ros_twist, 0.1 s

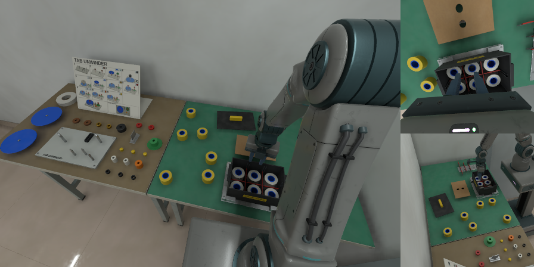R 426 5 941, 2 -2 -100, -20 -98 1, 31. Base. Camera -1 163 1570, 64 11 -76, 17 -99 0

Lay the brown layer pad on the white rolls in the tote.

twist: {linear: {x: 0.130, y: -0.020, z: -0.032}, angular: {x: -0.14, y: -0.10, z: -1.06}}
gripper: {position: 0.031}
cmd_vel: {linear: {x: 0.000, y: 0.000}, angular: {z: 0.00}}
